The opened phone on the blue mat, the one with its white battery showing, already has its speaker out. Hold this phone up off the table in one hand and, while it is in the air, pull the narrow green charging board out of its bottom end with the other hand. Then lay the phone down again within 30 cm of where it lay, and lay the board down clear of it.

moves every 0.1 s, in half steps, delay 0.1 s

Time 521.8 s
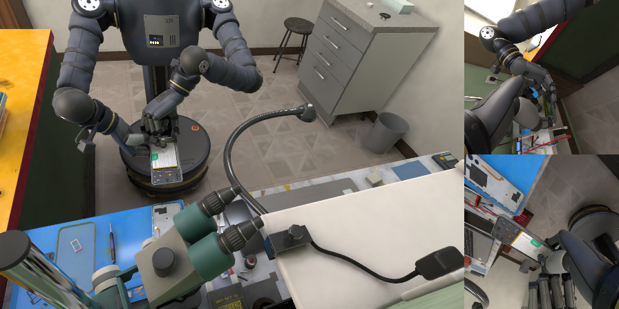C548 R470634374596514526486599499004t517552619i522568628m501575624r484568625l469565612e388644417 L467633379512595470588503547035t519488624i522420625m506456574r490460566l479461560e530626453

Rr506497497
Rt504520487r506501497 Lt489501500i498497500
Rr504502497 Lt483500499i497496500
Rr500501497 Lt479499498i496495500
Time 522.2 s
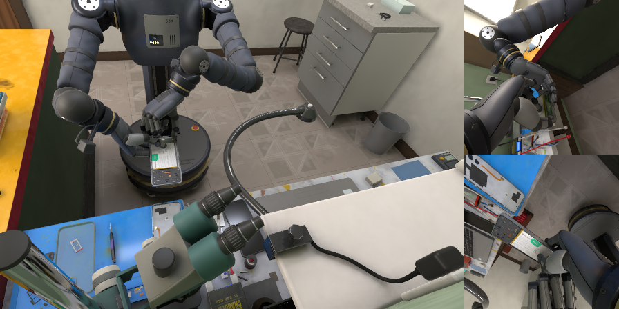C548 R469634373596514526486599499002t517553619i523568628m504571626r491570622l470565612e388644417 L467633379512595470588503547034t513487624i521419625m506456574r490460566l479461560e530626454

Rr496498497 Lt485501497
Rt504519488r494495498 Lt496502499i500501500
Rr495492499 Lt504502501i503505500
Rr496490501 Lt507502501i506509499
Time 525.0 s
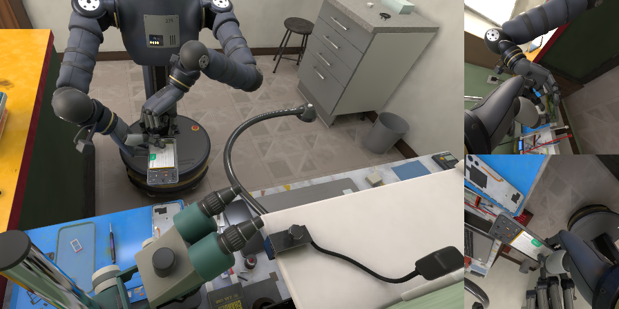C548 R469634373596514526485599500001t517553619i523567628m504571625r484572620l470565611e388644417 L467630379513595470588503547026t515478624i521418625m506456574r490460566l479461560e530624453

Rm500496498r506491502
Rr505490501
Rm498497499r503489500
Rm498499501r500491498
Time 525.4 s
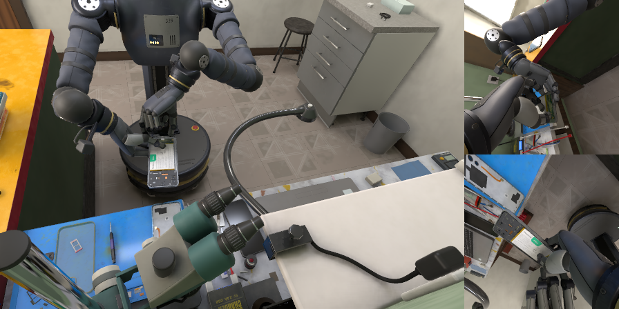C548 R469634373596514526485599500001t519552619i523568628m504568624r491566623l470565611e388644417 L467630379513595470588503547026t515478624i521418625m506456574r490460566l479461560e530624453

Rm498501502r497497497
Rt500520487m500502501r494506498
Rr493509498
Rm501501500r493508497
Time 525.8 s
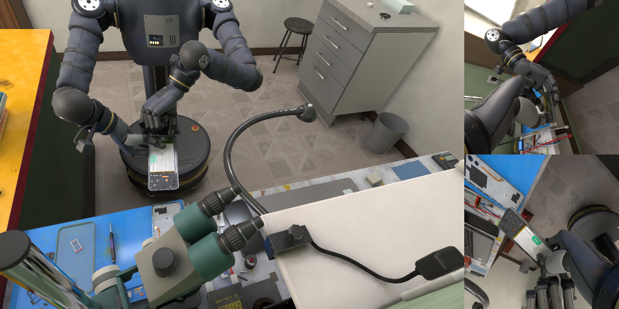C548 R469634373596514526485599500001t519553619i523568628m503569625r486568622l470565611e388644417 L467630379513595470588503547026t515478624i521418625m506456574r490460566l479461560e530624453

Rm502500500r496506497
Rt502519488r502501500
Rm502498499r505496502
Rm501497498r505494502
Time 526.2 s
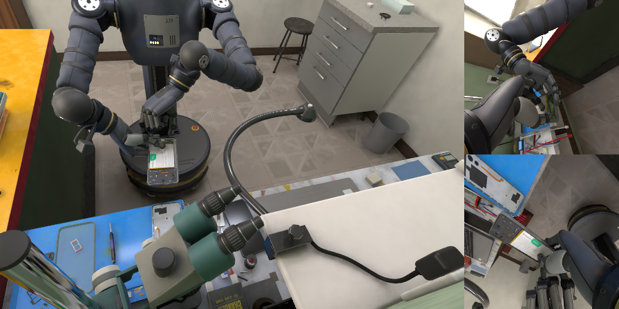C548 R469634373596514526485599500001t517553619i523568628m505571626r483574620l470565611e388644417 L467630379513595470588503547026t515478624i521418625m506456574r490460566l479461560e530624453

Rm500496498r504494501
Rm498496499r504491501
Rm497496499r503490500
Rm497497500r501490499
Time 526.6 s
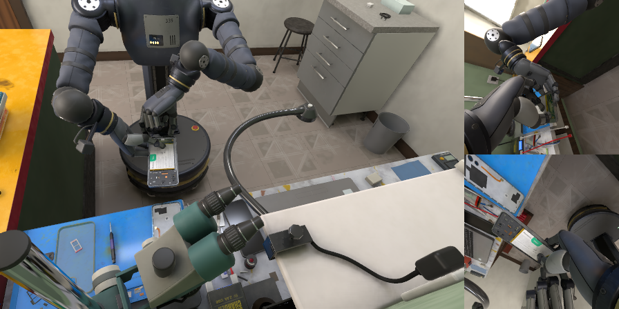C548 R469634373596514526485599500001t518553619i523568628m504569625r489567623l470565611e388644417 L467630379513595470588503547026t515478624i521418625m506456574r490460566l479461560e530624453

Rt501520487m498499501r499493498
Rm500502502r497497497
Rm502503501r496503497
Rr496507497
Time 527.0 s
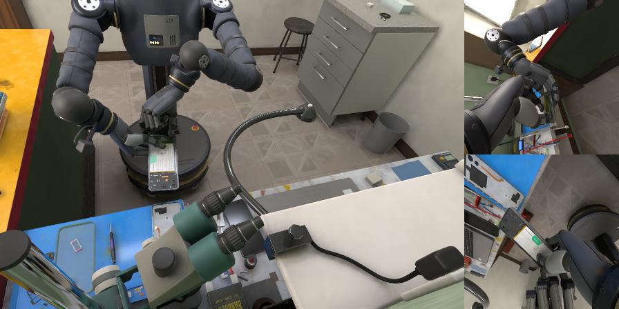C548 R469634373596514526485599500001t519552619i523568628m502569626r487564621l470565611e388644417 L467630379513595470588503547026t515478624i521418625m506456574r490460566l479461560e530624453

Rr498508498
Rm500500499r501506500
Rt502519488m500499499r505501503
Rr506494503
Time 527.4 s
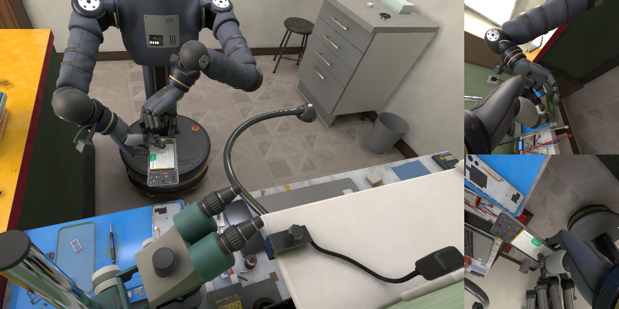C548 R469634373596514526485599500001t517553619i523568628m504571626r485574620l470565611e388644417 L467630379513595470588503547026t515478624i521418625m506456574r490460566l479461560e530624453

Rt503519488m501497498r502494502
Ri497479494m501496498r499494500
Rm501495499r497493498
Rm500496500r497492497
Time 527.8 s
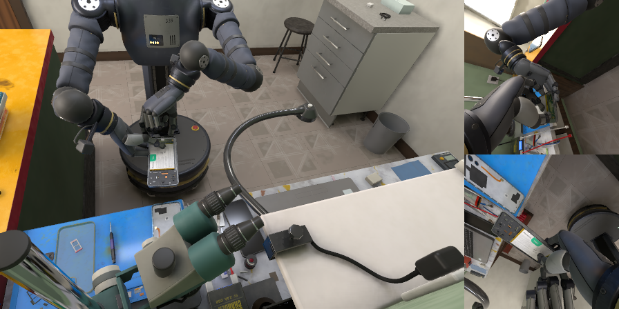C548 R469634373596514526485599500001t518553619i522568628m505569624r488569622l470565611e388644417 L467630379513595470588503547026t515478624i521418625m506456574r490460566l479461560e530624453

Rm499498501r497494497
Rm498500501r499498498
Rm498502501r502502499
Rm499504501r505505501
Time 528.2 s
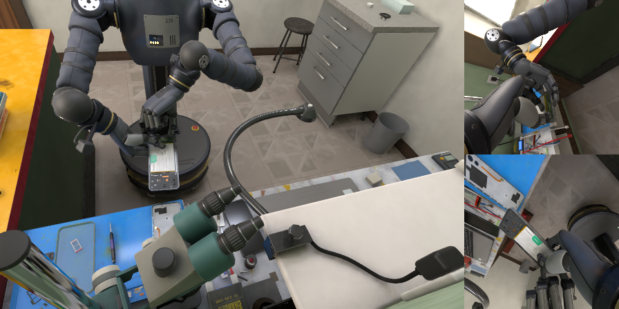C548 R469634373596514526485599500001t518553619i521568628m503568626r485565620l470565611e388644417 L467630379513595470588503547026t515478624i521418625m506456574r490460566l479461560e530624453

Rm501502500r506507502
Rr506506503
Rt502519488m501499499r500500501
Rr497497500
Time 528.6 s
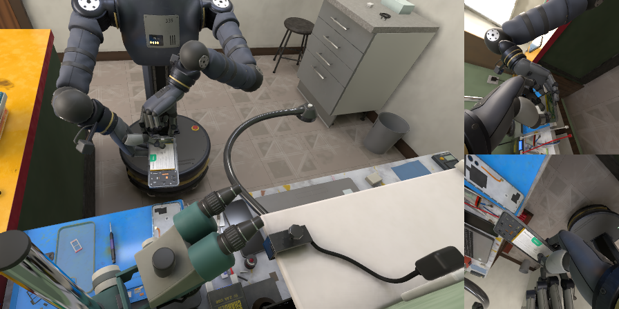C548 R469634373596514526485599500002t517553619i521568628m504571626r492572622l470565611e388644417 L467630379513595470588503547026t515478624i521418625m506456574r490460566l479461560e530624453

hold
Rm500499500r498497499 L500500500500504500500
Rm500498500r498496498 L501500501497514500500
Rr498495498 L504502501496522501500
